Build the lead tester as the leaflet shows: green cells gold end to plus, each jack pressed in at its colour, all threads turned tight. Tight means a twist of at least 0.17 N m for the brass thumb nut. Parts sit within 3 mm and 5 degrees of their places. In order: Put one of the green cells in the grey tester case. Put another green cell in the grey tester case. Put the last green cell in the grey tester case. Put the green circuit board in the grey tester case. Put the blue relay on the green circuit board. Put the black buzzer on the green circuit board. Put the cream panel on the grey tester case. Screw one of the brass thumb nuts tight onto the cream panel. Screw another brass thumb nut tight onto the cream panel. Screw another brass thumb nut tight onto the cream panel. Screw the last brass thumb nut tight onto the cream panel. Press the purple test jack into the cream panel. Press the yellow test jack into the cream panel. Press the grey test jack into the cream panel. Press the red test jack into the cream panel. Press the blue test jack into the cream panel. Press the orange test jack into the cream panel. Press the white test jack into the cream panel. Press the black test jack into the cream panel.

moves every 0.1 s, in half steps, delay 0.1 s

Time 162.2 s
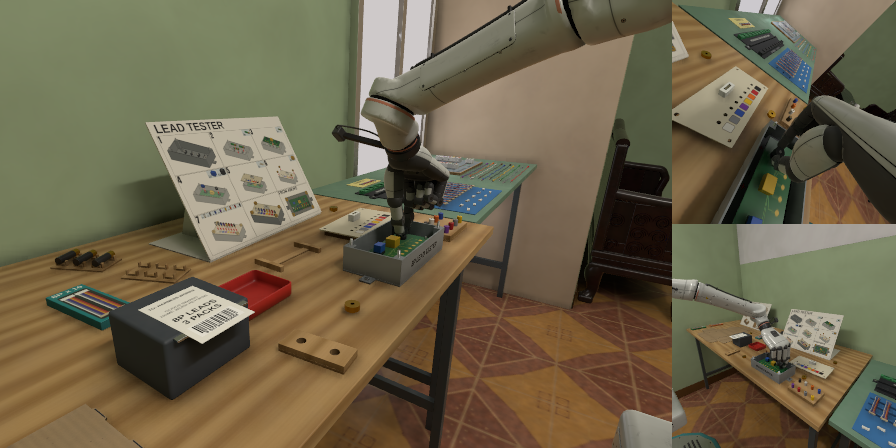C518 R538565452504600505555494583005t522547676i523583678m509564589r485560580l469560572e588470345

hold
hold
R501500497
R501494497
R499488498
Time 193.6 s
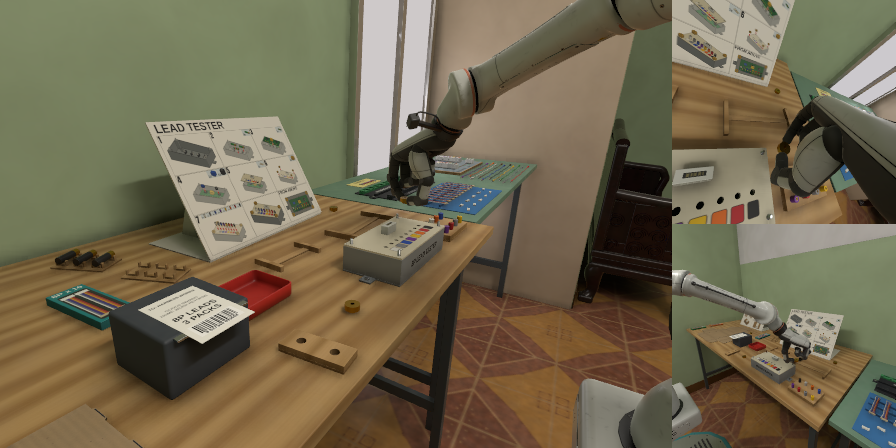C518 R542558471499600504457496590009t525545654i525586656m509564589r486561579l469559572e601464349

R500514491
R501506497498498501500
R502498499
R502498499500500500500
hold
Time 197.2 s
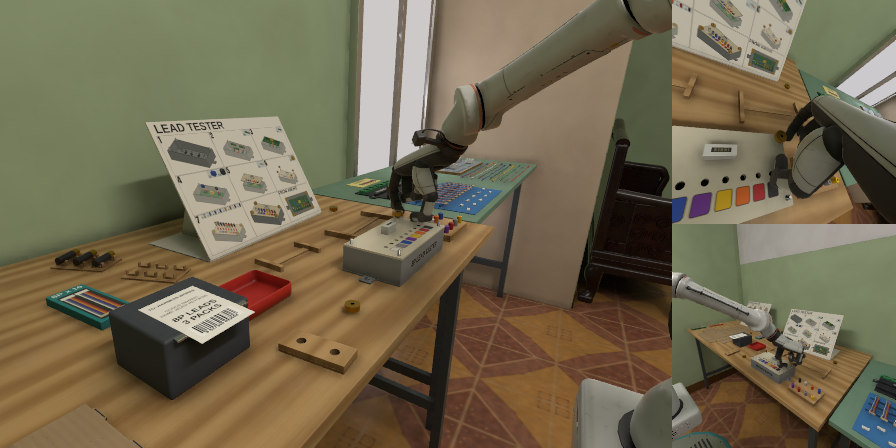C518 R544566466498600503455496589014t525542654i524591657m509564589r486561579l469559572e601464347

R463496532i500497498m500500501r500500501l500500501
R443498525i500501500m500499507r500499502l500499502
R438498512i500503501m500497510r500497509l501497507
R449496494t503506500m500498510l501498504
R469500485t504511498i500501501
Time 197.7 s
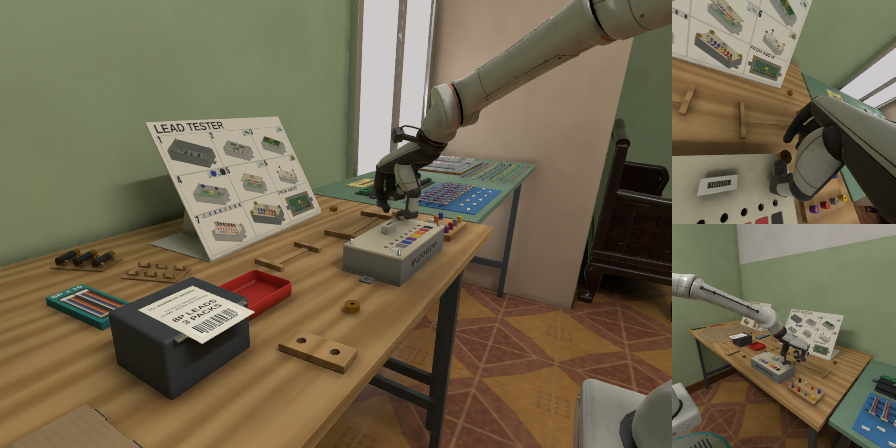C518 R532565470499600503455497589018t524537656i525591656m509561599r486558587l469557578e597466354

R508500473t501509497r500500503l501500502
R541500466t500502499m500500502r500500503
R561500473t499499500m500500503r500500503l500500504
R564500487m500500503r500500503l500500502
R553502505l500500502
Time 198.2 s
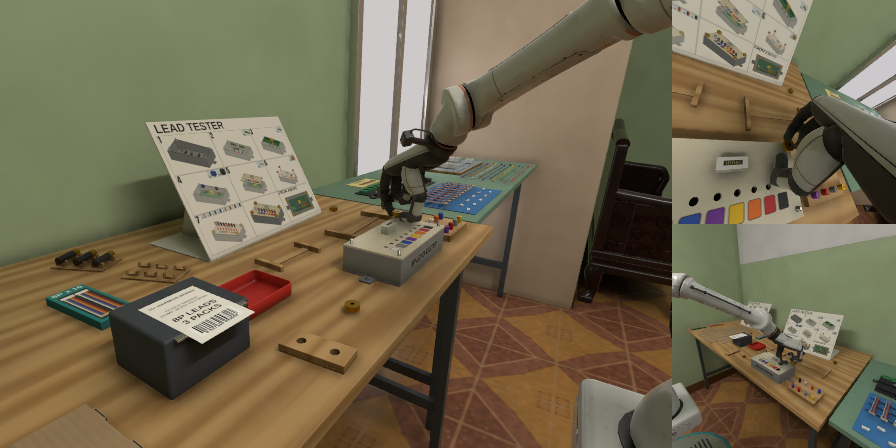C518 R540565465498600505455495589016t525543654i524600660m509561603r486558591l469557581e601464347

R533504514i501489496r500499502l501500502
R492498527i501492496
R461496533i500497498m500501501l501499502
R443498525i500501500
R438498512i500502501
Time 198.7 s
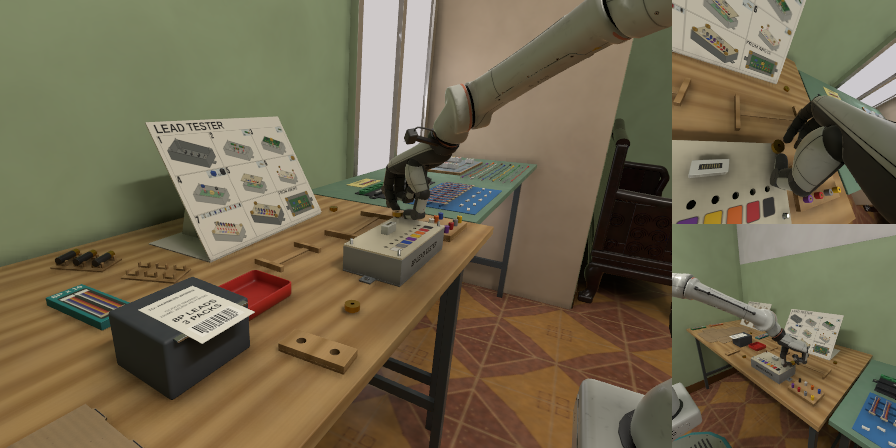C518 R538566471499600503455497589016t521538655i525590655m509562605r486557593l470556584e598465353

R446496493m500500501l500500501
R466500484t505512497
R508502473t502510497
R541500466t501503499
R561498473t500499500
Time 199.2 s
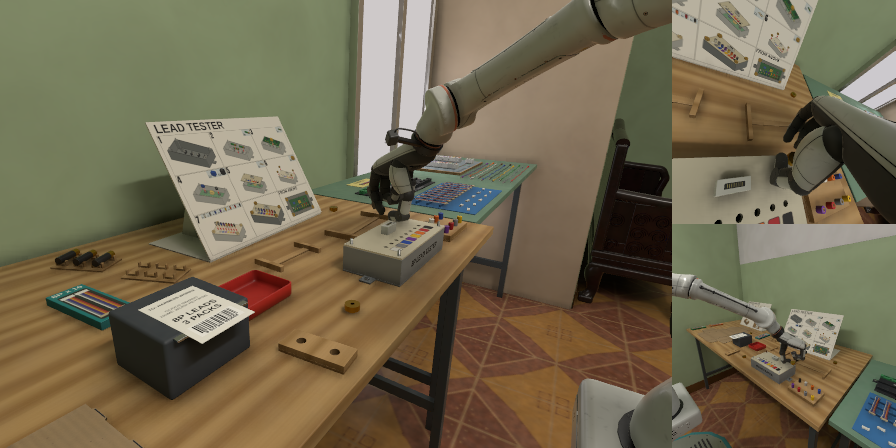C518 R534566466499600504455496589010t525545654i525591656m509562605r486557594l470556585e599465350

R563500486
R552502503t499498501
R531504515i500489497
R492500527i501491498
R461496533i500496500
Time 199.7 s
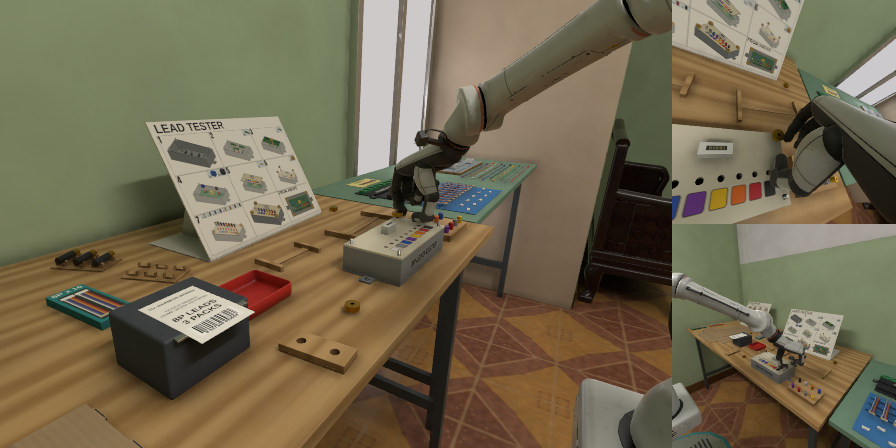C518 R543566468498600503455496589012t524542655i525590656m509562605r486557594l470556585e601464349

R441496526i500500501
R438498512
R448498492i500502500
R466500484t506512497
R506502474t503511497
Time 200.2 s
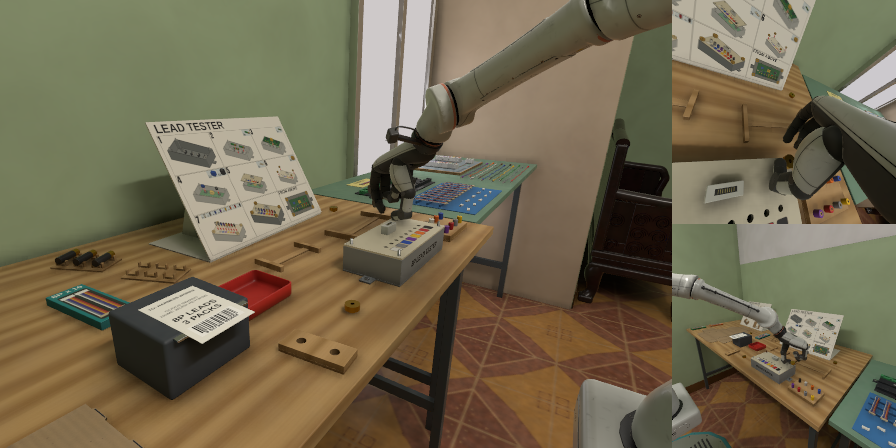C518 R530565469499600503455497589014t524541655i525591657m509562605r486557594l470556585e596466354

R541500466t501504499
R561500473t499499500
R563500486
R552502503
R533504514i501489497
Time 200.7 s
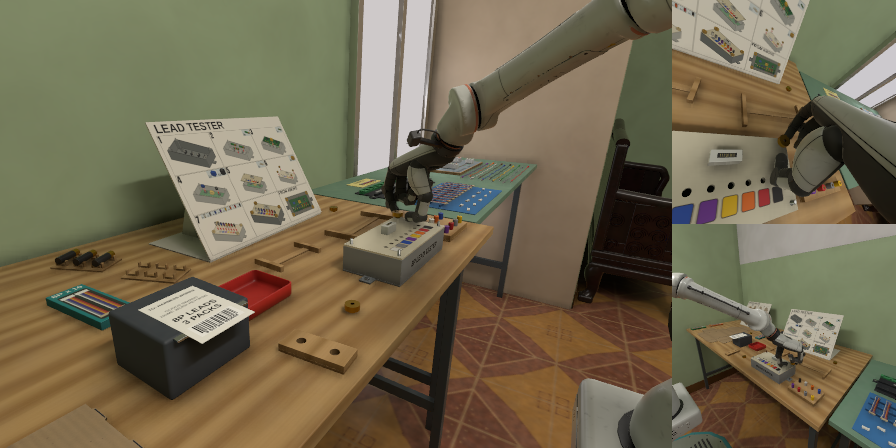C518 R543566465499600504455496589015t525543655i524597658m509562605r486557594l470556585e602464347

R495500521i501491497
R470496524i500497499
R474498515i500501500
hold
hold
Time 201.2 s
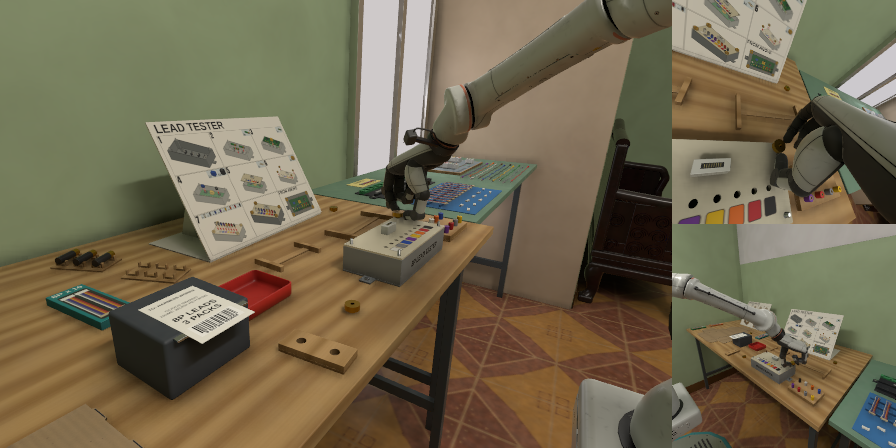C518 R540566470499600503455497589012t525543655i525590656m509562605r486557594l470556585e599465351

R501498497
R496498500
R468498508
R443498513
R447498500
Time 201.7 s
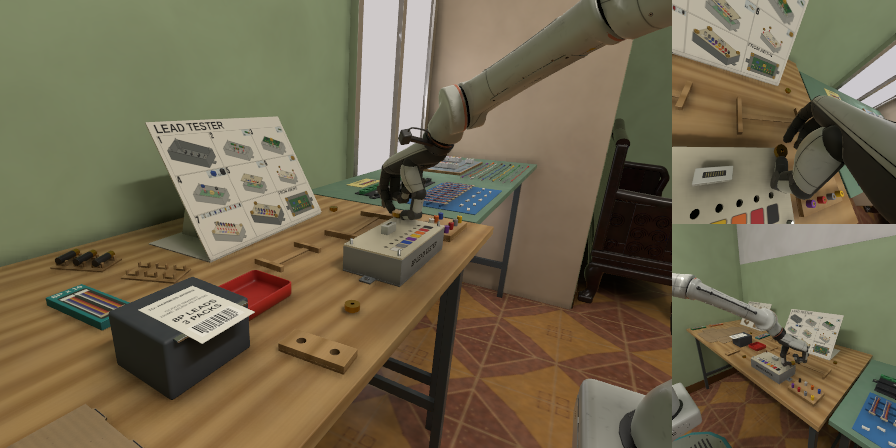C518 R533565470499600503455497589021t524534657i525591656m509562605r486557594l470556585e597466354

R468500488t503510497
R508500473t501509497
R540500464t500503499
R561500473t499499501
R564500487
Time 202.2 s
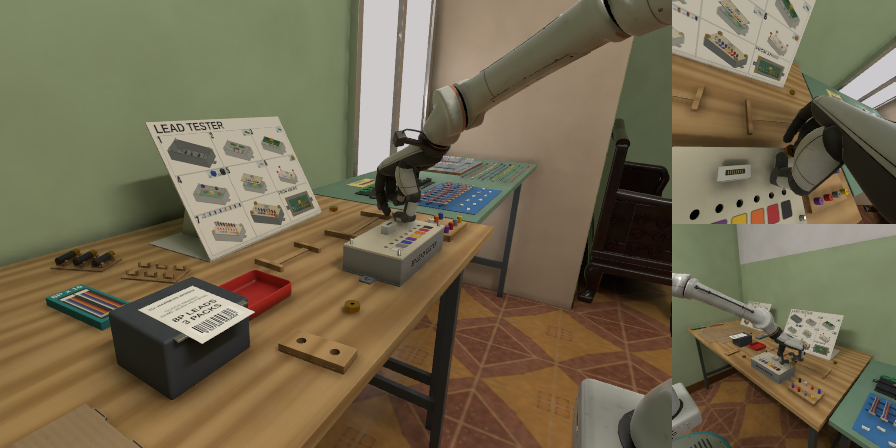C518 R539565465498600505455495589015t525543654i524598658m509562605r486557594l470556585e600464348

R553502505
R531504515i501489497
R492498527i501492498
R461496533i500497499
R440498524i500501500
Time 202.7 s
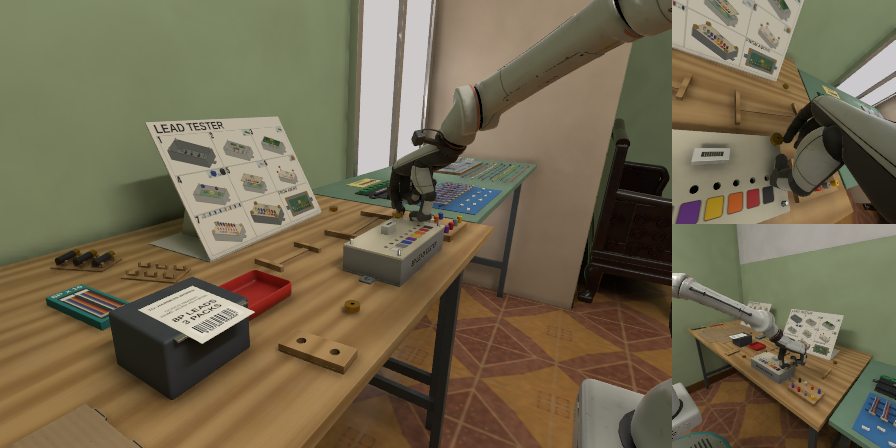C518 R539566471499600503455497589013t523541655i525589656m509562605r486557594l470556585e599465352

R438498512
R449496494
R466500484t506512497
R506502474t503511496
R541502466t501504498
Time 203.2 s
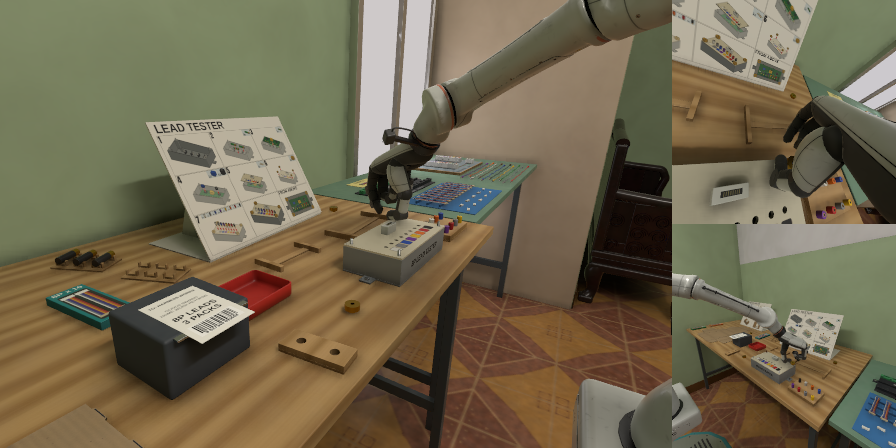C518 R531566468499600504455497589011t526544654i525591656m509562605r486557594l470556585e597465352

R562500472t499499500
R565500485
R552500503t499498501
R531502515i501489497
R492500527i501491498
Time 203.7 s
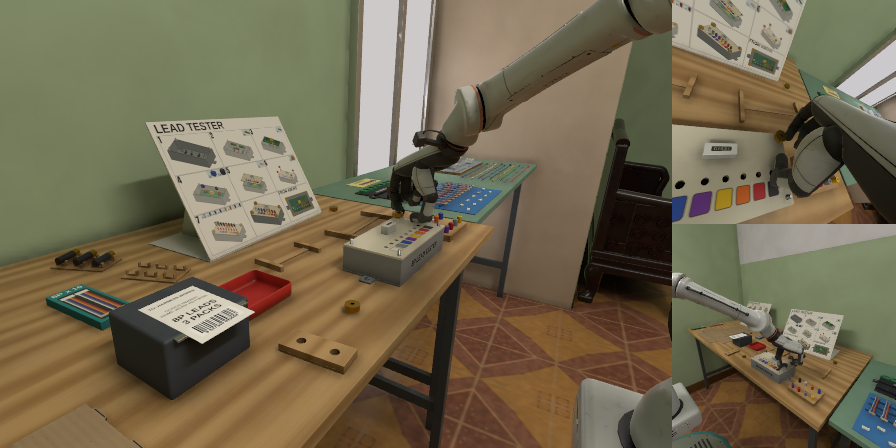C518 R544566466498600503455496589013t525543654i524592657m509562605r486557594l470556585e601464347

R461498533i500497499
R441498526i500501500
R438496512
R449496494
R466500484t505512497
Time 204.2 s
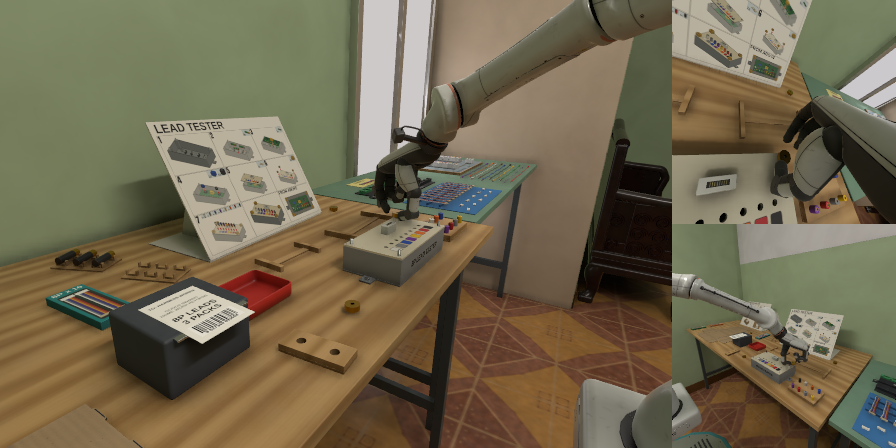C518 R532565470499600503455497589019t524536656i525591656m509562605r486557594l470556585e597466354

R506502474t502510497
R541500466t501503499
R562500472t500499500
R563500486t499498501
R552502503t499498501
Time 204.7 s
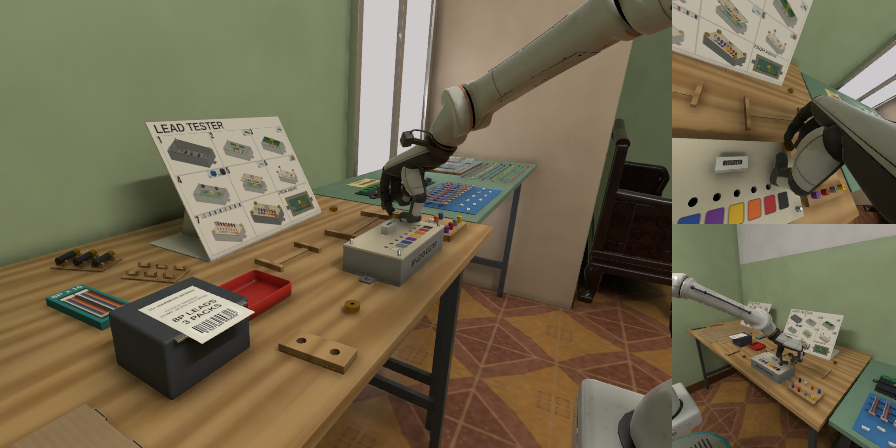C518 R540565465498600505455495589016t525543654i524600659m509562605r486557594l470556585e601464347

R531504515i501489497
R492500527i501491498
R461496533i500497499
R443496525i500501500
R438498512
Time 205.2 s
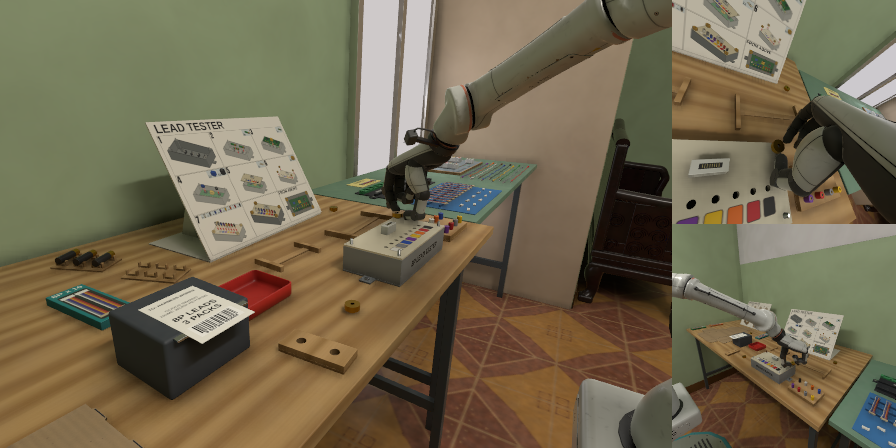C518 R538566471499600503455497589017t521537656i525590656m509562605r486557594l470556585e598466354

R449498494
R466502484t506512497
R506504474t503511496
R540500464t501504498
R561498471t499499500
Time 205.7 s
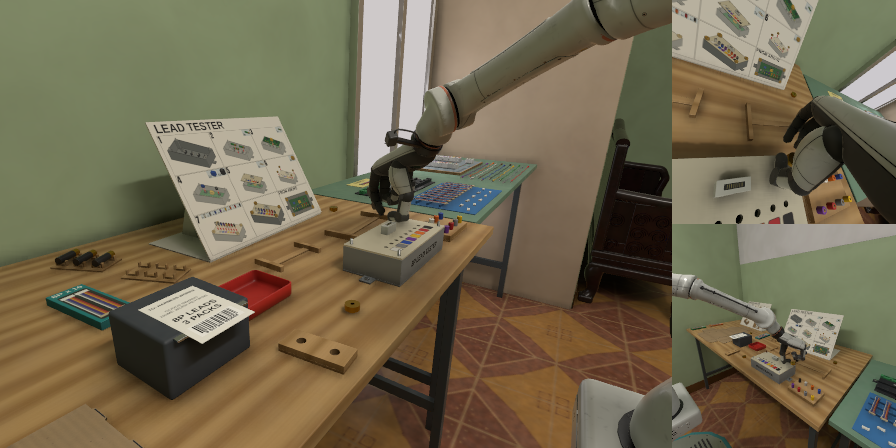C518 R534566466499600504455496589010t526545653i525591656m509562605r486557594l470556585e599465350

R564498487
R553502505t499498501
R531504515i501489497
R495500521i501492498
R471498523i500497499
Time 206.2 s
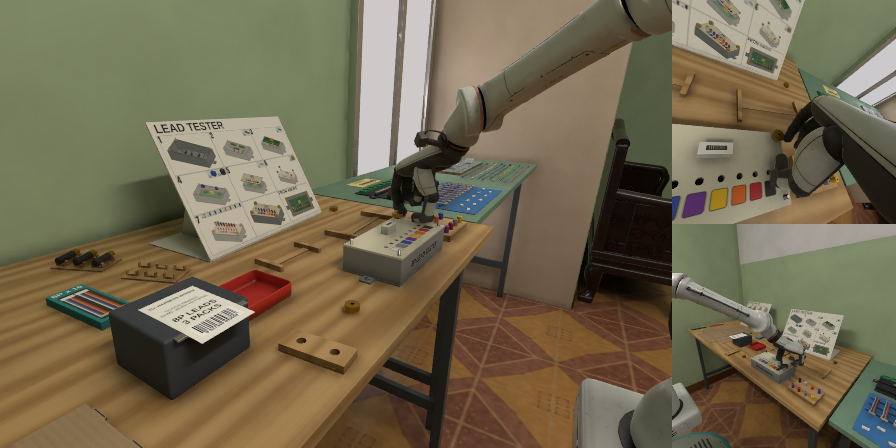C518 R543566468498600503455496589012t524542654i525590656m509562605r486557594l470556585e601464349

R476498514i500501500
hold
hold
hold
R468498508
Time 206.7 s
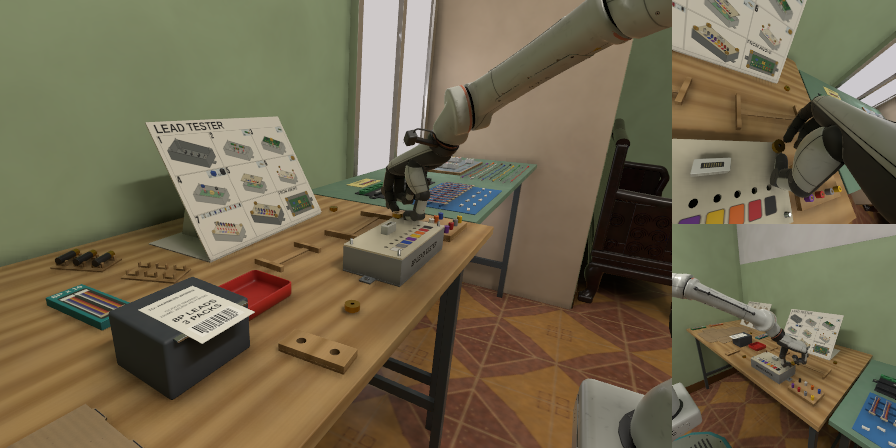C518 R540566470499600503455497589012t524543654i525591656m509562605r486557594l470556585e599465351

R439496513
R445498500
R470500487t503510498
R508502473t501509498
R538500465t500503499
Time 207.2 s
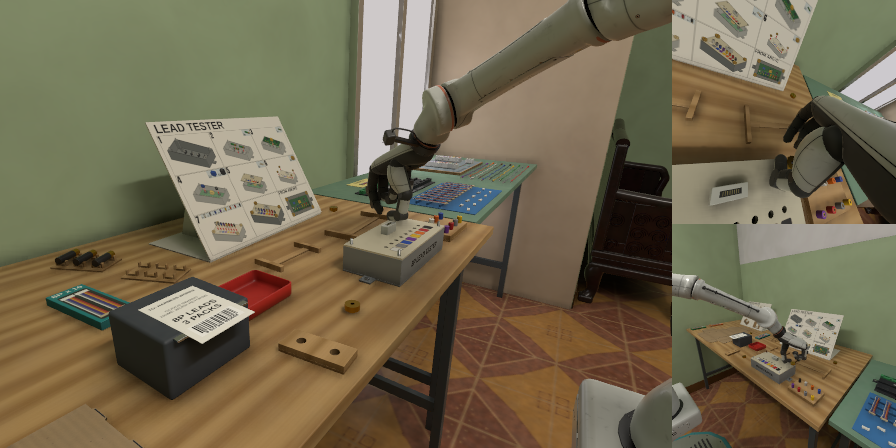C518 R532566468499600504455496589012t525543654i525591656m509562605r486557594l470556585e597465352

R561500473t499500500
R564500487t499498500
R552502503
R534502516i500488497
R494498526i501490497
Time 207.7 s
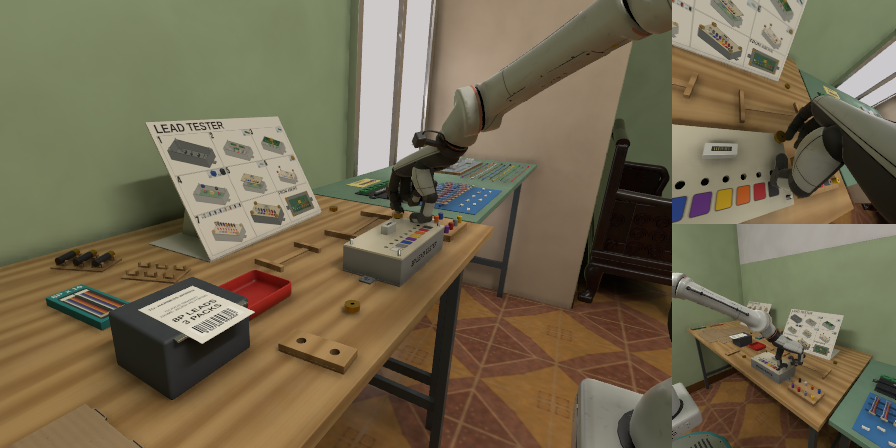C518 R544566466498600503455496589013t524542654i524592657m509562605r486557594l470556585e601464347

R462498535i500496499
R441498526500500500500i500501500
R437498510
R448496492t505505500
R460500481t512510498
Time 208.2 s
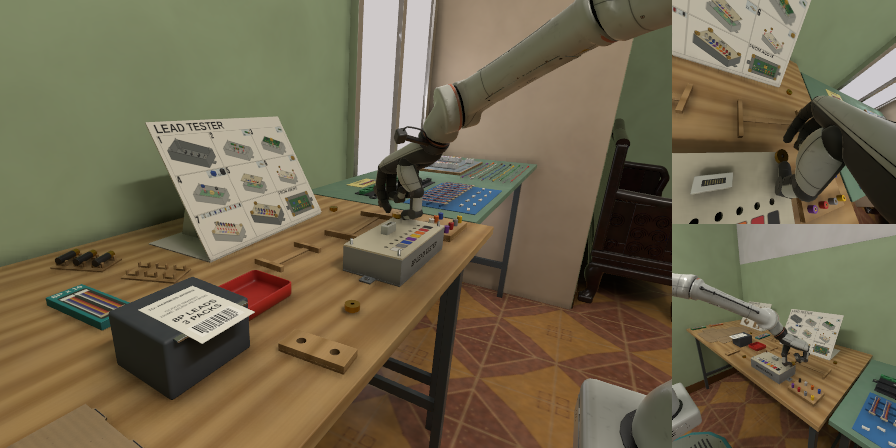C518 R533565470498600503455497589022t515532657i525591656m509562605r486557594l470556585e597466354

R492504473t515513497
R532506466t509511496
R561500473t501502499
R564498487t498498501
R553500505t496496501i500496499
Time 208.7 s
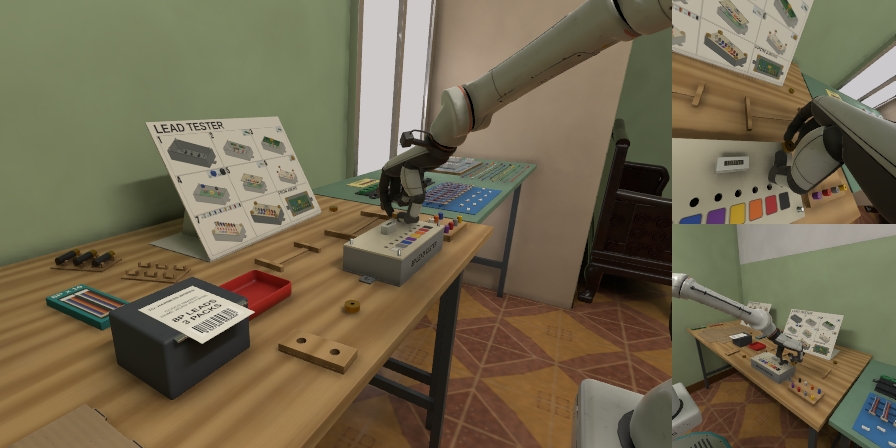C518 R540565465498600504455495589015t527545654i524601659m509562605r486557594l470556585e601464347

R534504516i501488497
R497500527t499499500i501490497
R464496534i500496499
R443496525i500501500
R437498510
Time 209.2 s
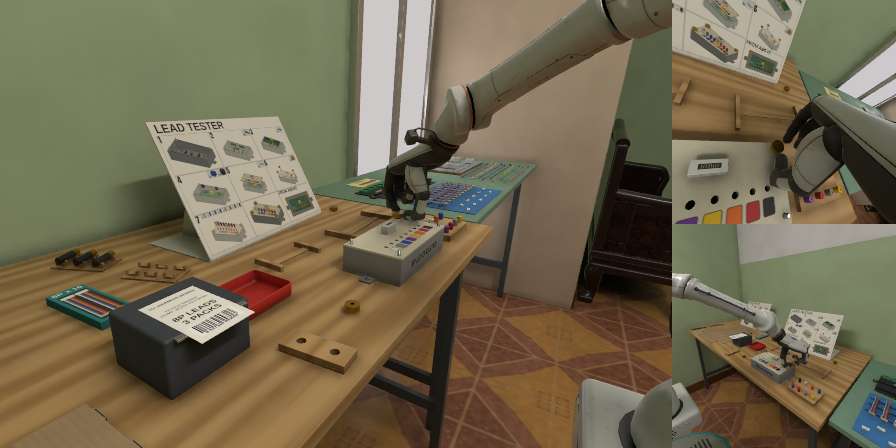C518 R538566471499600503455497589017t521537655i525589656m509562605r486557594l470556585e598466354

R446498493
R464500484t509511498
R500504484t512514496
R539504483
R537498489t500501500
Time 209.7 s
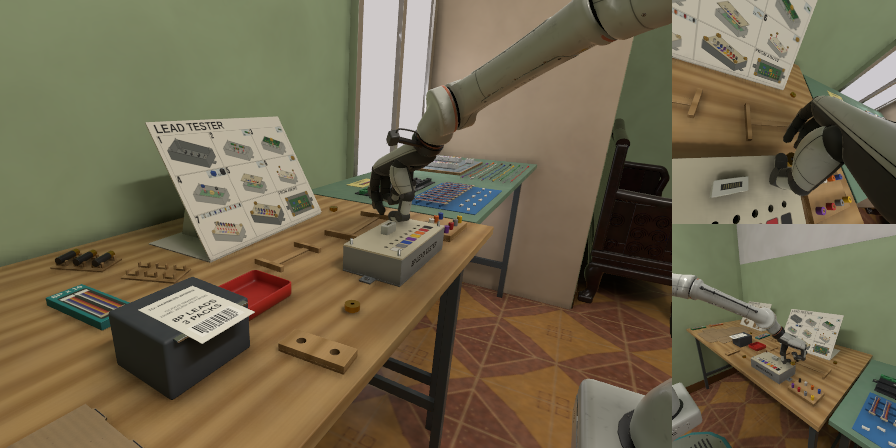C518 R535566467499600503455496589010t527545654i525591656m509562605r486557594l470556585e598465351

Rt498497501
hold
hold
R505500502t499499500
R507500505
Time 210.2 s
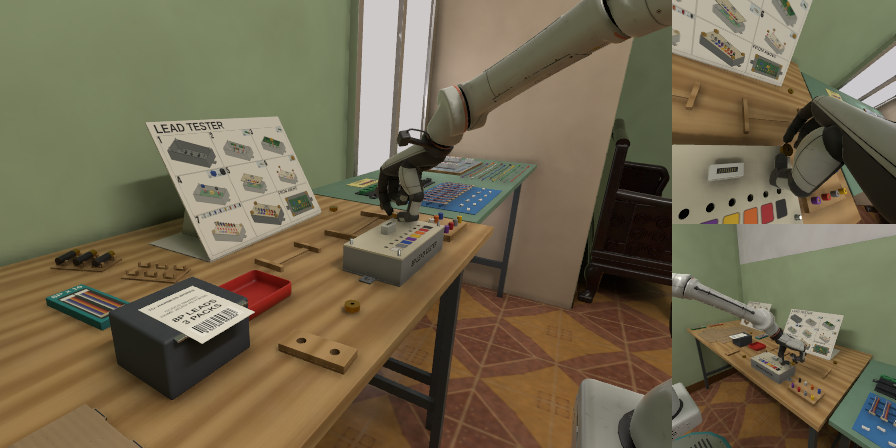C518 R537566467498600503455496589012t525542655i525591656m509562605r486557594l470556585e599465350

R506500503
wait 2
Rt500503500i500498500
Rt500505500i500496500
Ri500496500
Rt500499500i501495500
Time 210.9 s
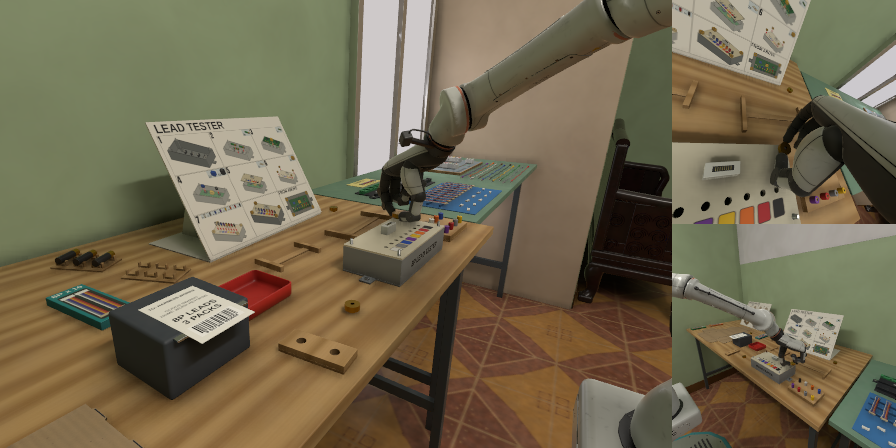C518 R537566468498600503455496589009t525545655i525588656m509562605r486557594l470556585e599465351

Rt500501499i500498499
Rt501509496i502491496m500500496r500501497l501500497
Rt502517493i503486492m500499495r500500496
Rt502518492i503484491r500500496l501501496
R500498500500502500500t502518493i502483492m500500495r500500496l501501496
R500498500500512500500m500500495r500500496
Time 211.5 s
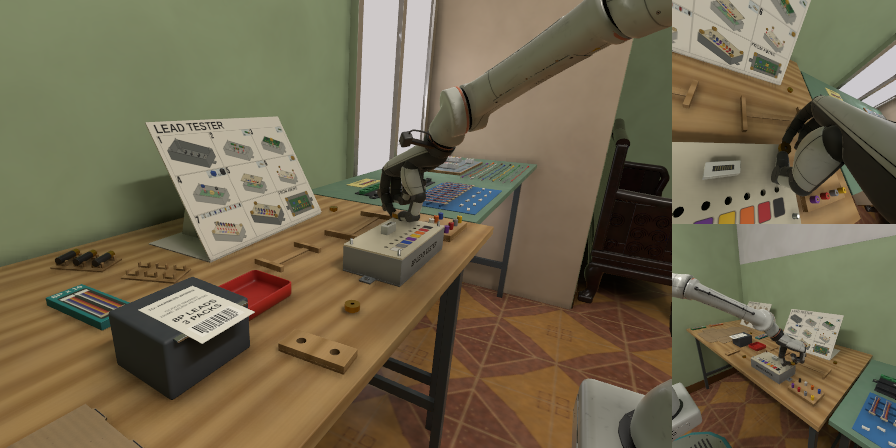C518 R537566468498600503456497590005t524547653i525585655m509561600r486557589l470557580e599465351

R499496498500522500500r500501496l500501497
R501498497500528500500t503518492m500500496r500501496l500501497
R502498499500532500500m500500496r500501496l500501497
R502498499500532500500
R502498499500532500500t504518492m500501497r499501497l500501497
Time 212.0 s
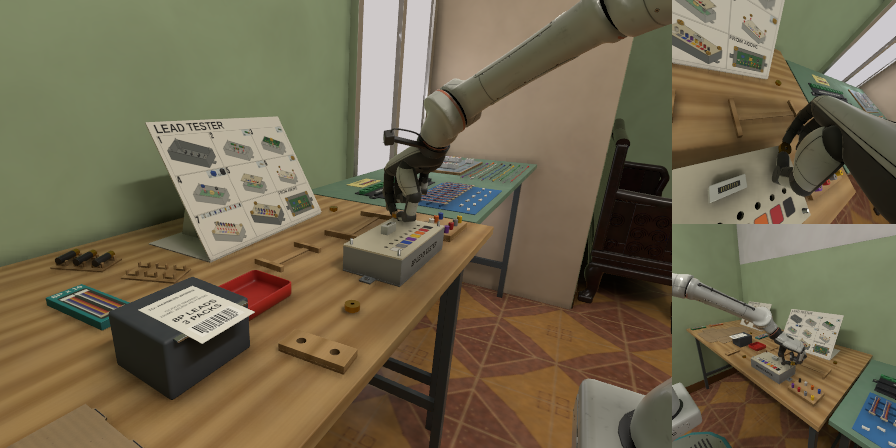C518 R537566467499600503480497598005t523547654i525586656m509561593r486558583l470558575e598465350

R502498499499534498500
R502498499501534497500m500502498r499502498l500501498
R502498499502532499500
R502498499500532500500t505516493i503485493m500502498r500502498
R502498499500532500500t505518492i503483492r500502498l500500499
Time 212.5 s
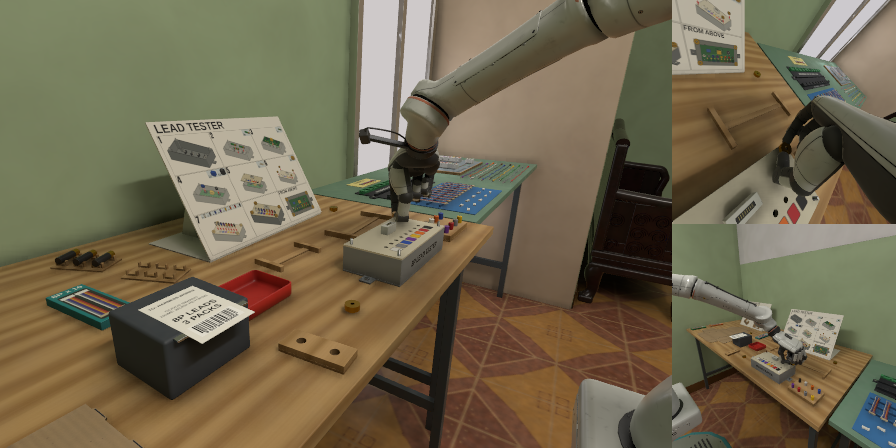C518 R537566467500600504511496599006t522547654i525586656m509564590r486560580l469559573e594466352

R502498499500532500500
R503498498500524500500
R505498497499516498500
R507498496499512498500
R505500497498512501500
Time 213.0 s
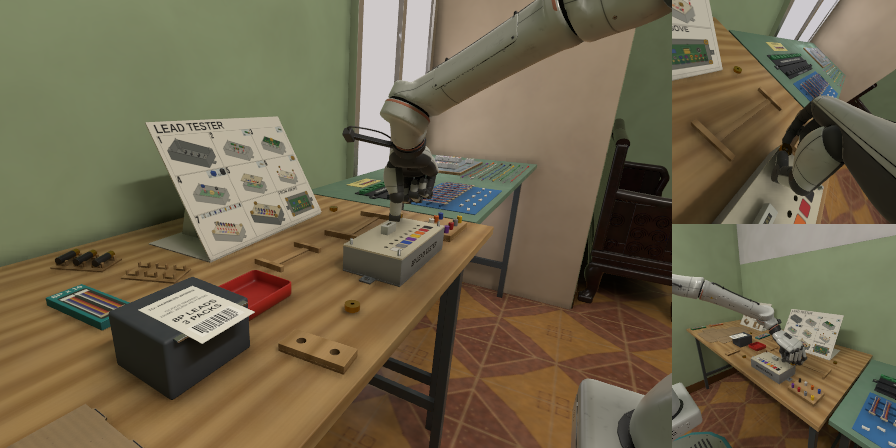C518 R537566468502600504530495595005t525548654i525585656m509565589r486561579l469559572e591467355

R506500494498512501500
R506498494500510500500
R506500494500510500500
R506500494498512501500
R506500494498512501500
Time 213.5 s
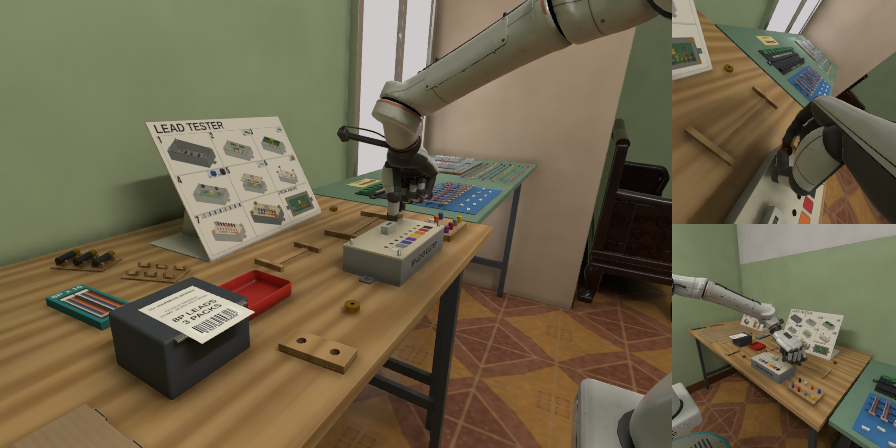C518 R537566468502600504539496592005t524548654i525585656m509565589r486561579l469559572e589468356

R506500494500512500500
R506500494500512500500
R506500494499512503500
R506500494499512503500
R506500494500512500500
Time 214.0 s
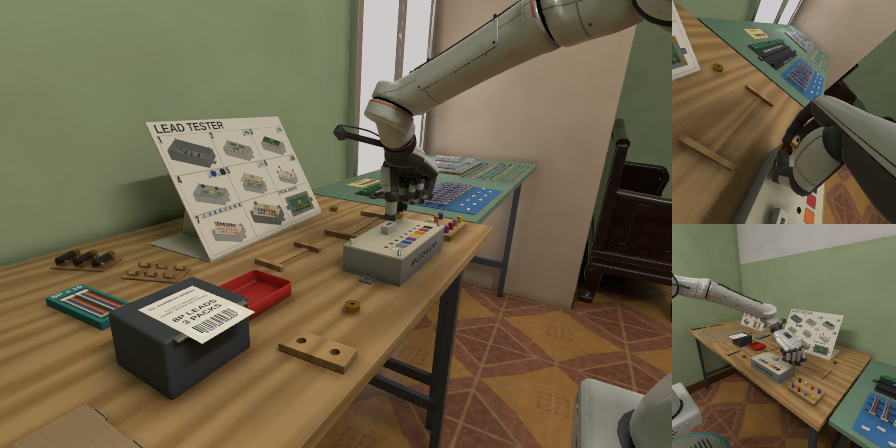C518 R537566468502600504548496587006t523547654i525585656m509565589r486561579l469559572e587468358

R504500495500510500500
R503500496498508501500
R503500496498510501500
R503500496500510500500
R503500496500514500500
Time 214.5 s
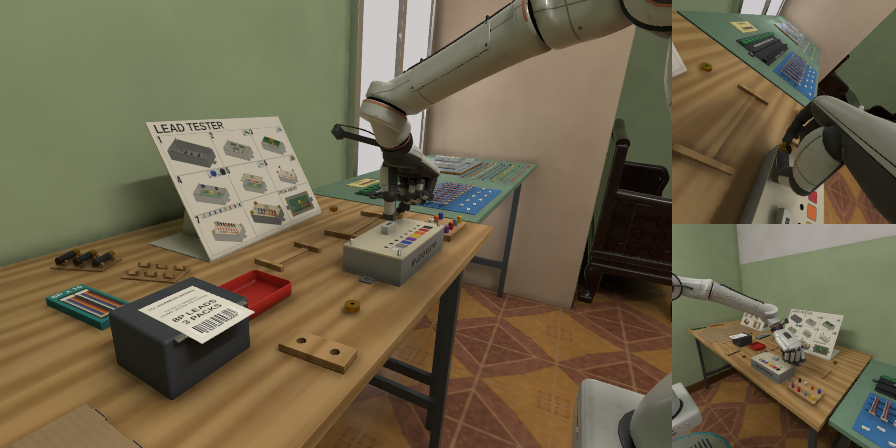C518 R537566467502600504556495583006t524547654i525585656m509565589r486561579l469559572e585469359

R503500496498520501500
R503500496498514501500
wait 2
Rt503509496i501492496
R503502496500498500500t500499500i500499500
R503500496500480500500i500501500
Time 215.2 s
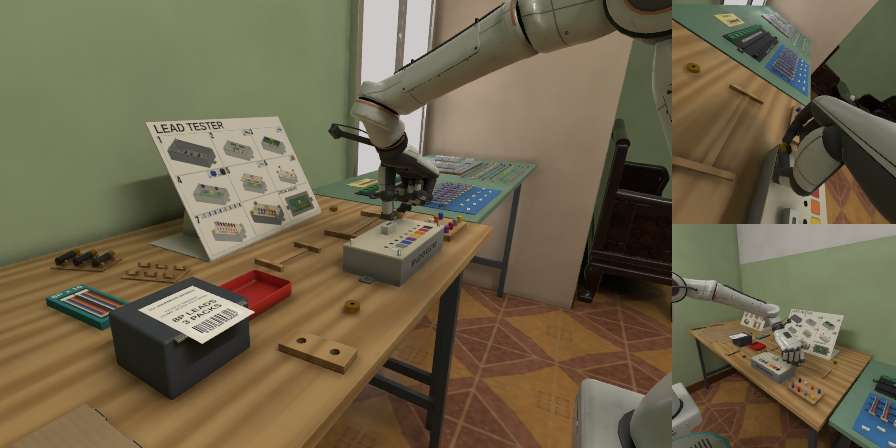C518 R537566467503600504563495578006t522547654i525585656m509565589r486561579l469559572e583470361

R503498496498460501500t500499500i500501500
R503498496498450501500t500499500i500502500
R503498498500448500500t500498500i500502500
R502498499501448502500t500495500i499505500m500498506r500498505l501498504
R502498499501450502500t501495500m500497510
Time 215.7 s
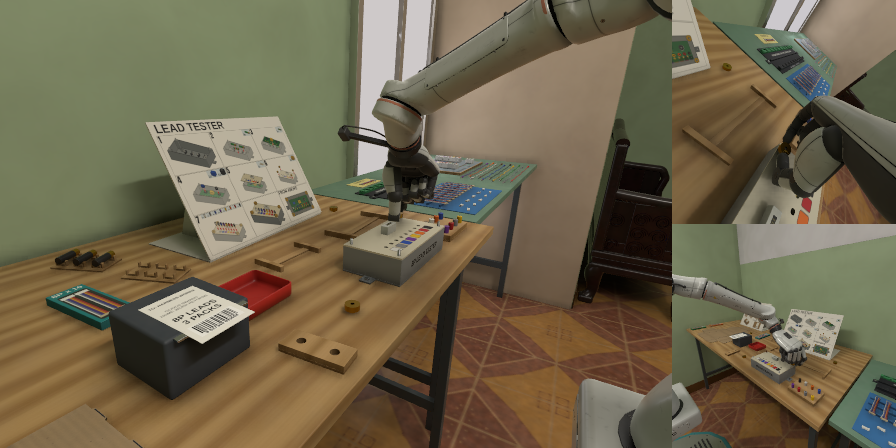C518 R537566467502600504529496596011t522544654i525589657m509564589r486561579l469559572e592466354

R502498499501450502500t502497501m500497511r500497510l501497508
R499498498499448503500t502500501m500500509l500499505
R502498499499450503500m500501506r500500505l500499503
R502498499501454502500t500501500m500501504r500500503l501500502
R500498500501458502500r500500503l501500502
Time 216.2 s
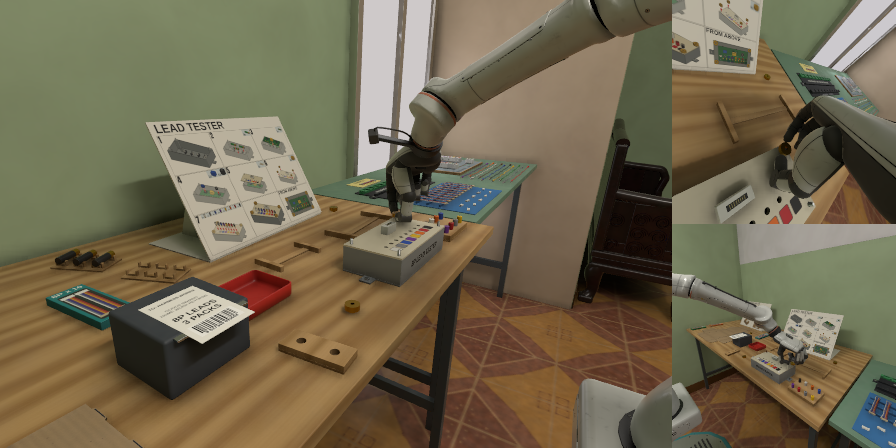C518 R537566467500600503483497598015t524541655i524593657m509562603r486558590l469556580e598465350

R501496502501462502500i500499500r500500503l501500502
R501496502501466502500t500501500i500498500m500500501r500499503l501499503
R503496501502478503500t500502499i500498499m499500500r500499501
R503498498502492503500t500501500i500499500m500500501r500500501
R501498497501498502500
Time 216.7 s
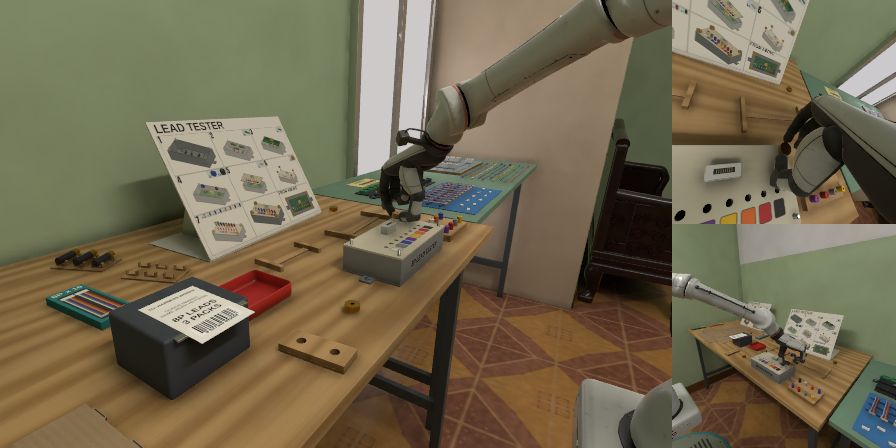C518 R537566468499600503456497590013t524542654i524591656m509562605r486557594l470555584e599465350

hold
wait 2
R500500500
R501500502
R501500502
hold
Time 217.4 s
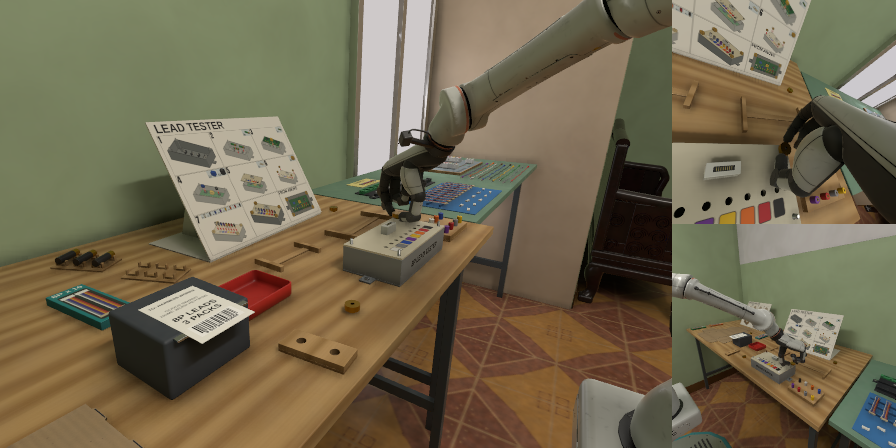C518 R537566468498600503455496589013t524542655i524591657m509562605r486557594l470555584e599465351

hold
Rt500504500i501494500
hold
Ri501494500
Rt500499500i500499499
Rt501506497i501493496m500500498r500500498l500501498
Rt501513494i502486492m500499495r500500496l501500496
Rt502519491i504481490r500500496l501501496
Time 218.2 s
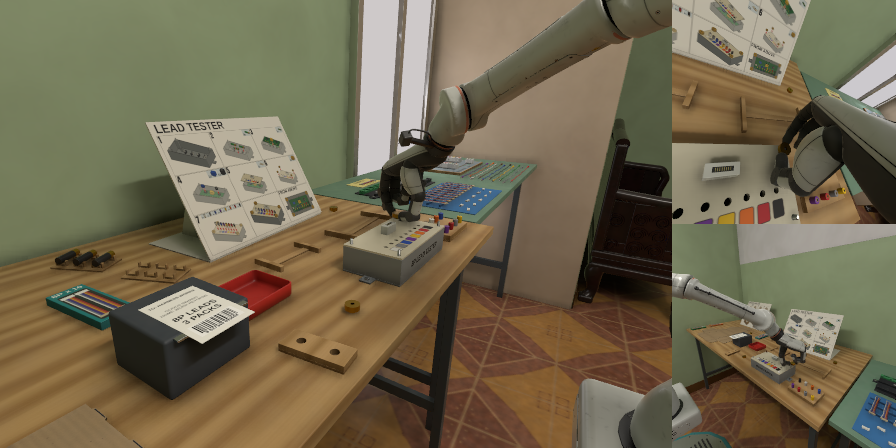C518 R537566468498600503455496589006t525546654i525586656m509562603r486557592l470556582e599465351

Rt502517492m500500495r500500496l501501496
Rt502518492i504481491m500500495r500500496l501501496
Rr500500496
Rm500500496r500501496l500501497
Rm500500496r499501496l500501497
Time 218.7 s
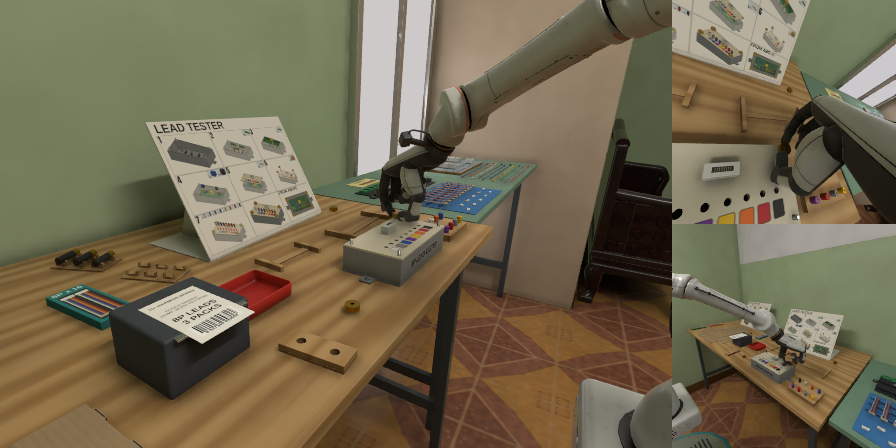C518 R537566468498600503456496590005t525546654i529584656m509561596r487557586l470557577e599465351

hold
Ri500482490m500500496r499501496l500501497
R499498498500502500500
R501498497500510500500t502518492m500501497r500502497l500501498
R501498497500518500500
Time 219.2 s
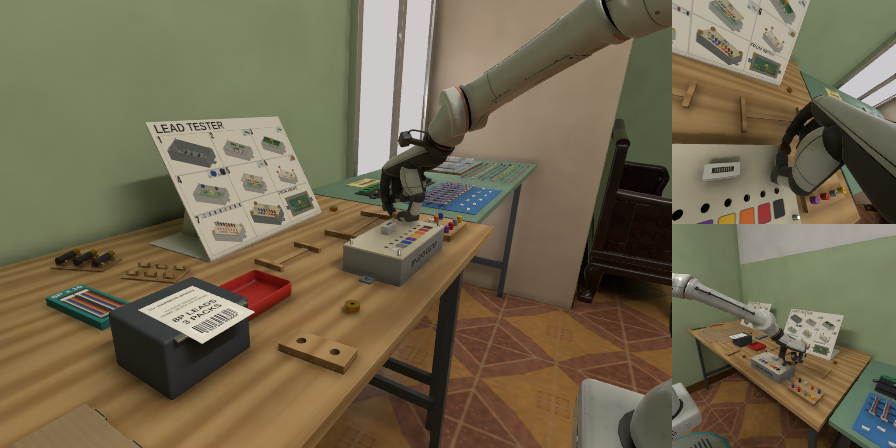C518 R537566468498600503457496590005t525546654i525584656m509561591r486558581l469558573e599465351

R501498497500514500500m500502499r500502499
R501498497500506500500
hold
hold
R501498497500512500500
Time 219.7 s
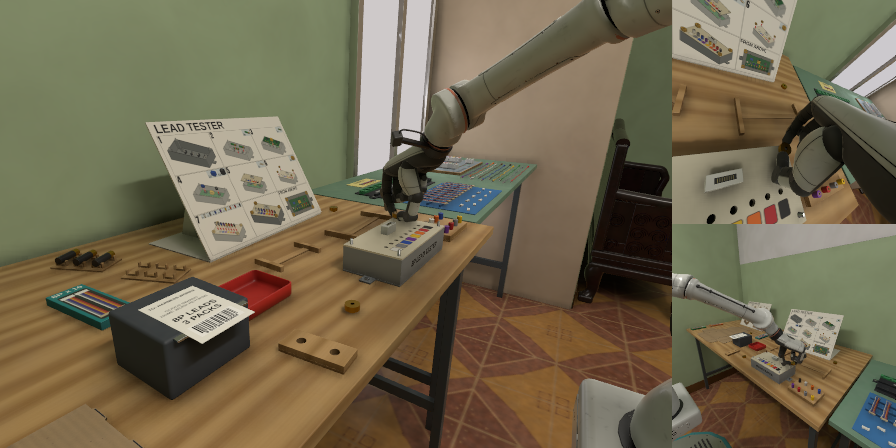C518 R537566468498600503465496594006t524547654i525584656m509564589r486560580l469559572e599465350

R501498497500522500500
R501498497500516500500
hold
hold
R501498497500512500500
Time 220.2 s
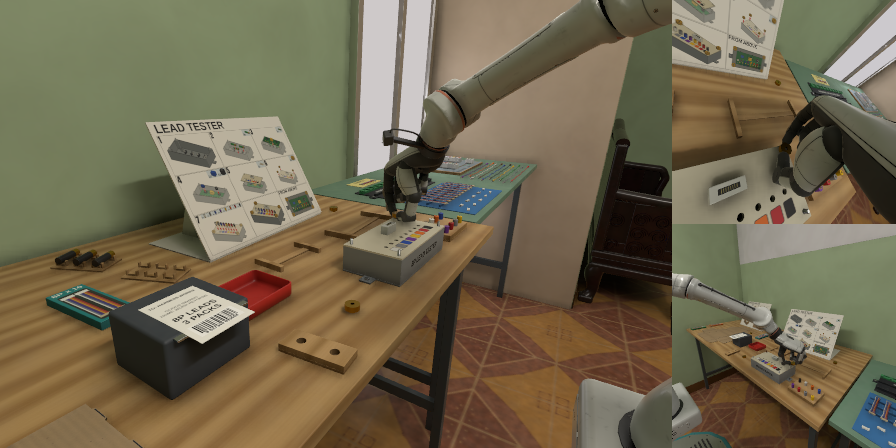C518 R537566468499600503475496597006t522547654i525584656m509564589r486560580l469559572e598465350

R501498497500522500500
R502498499502516499500
hold
hold
R501498497500514500500t507518492i503483491r499501499l500501500
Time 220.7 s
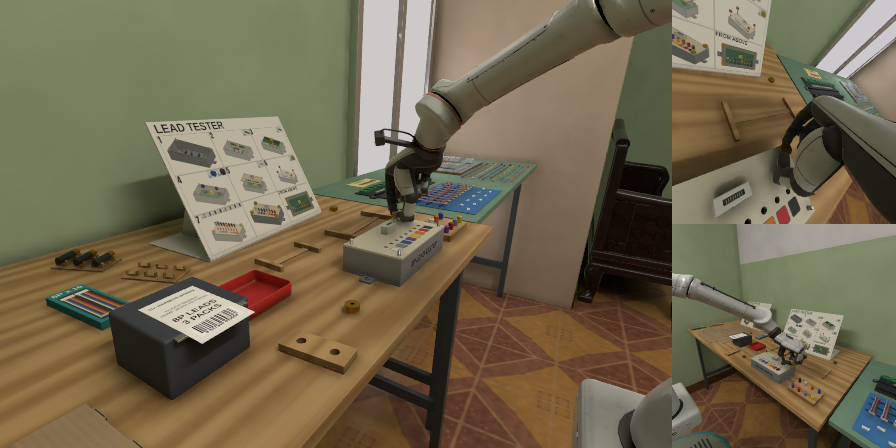C518 R537566468499600504484496599005t521547654i525584656m509564589r486560580l469559572e597465350

R501498497500524500500
R502498499500516500500
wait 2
Rt506514494i503487494
R502500499t502505498i501495498
R502498499t500499500i500501500
Rt500499500
